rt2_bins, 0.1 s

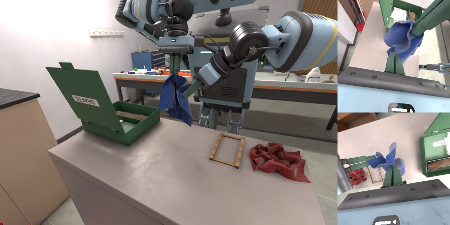R 470 -77 301, 25 0 -97, -1 -100 0, 2. L 508 -10 256, -1 -72 -70, -100 1 0, 2. Base. Camera 943 169 420, -78 -45 -44, -48 88 -5

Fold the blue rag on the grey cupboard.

0 128 126 129 128 128 128 215 126 130 133 132 127 126 250 128 128 128
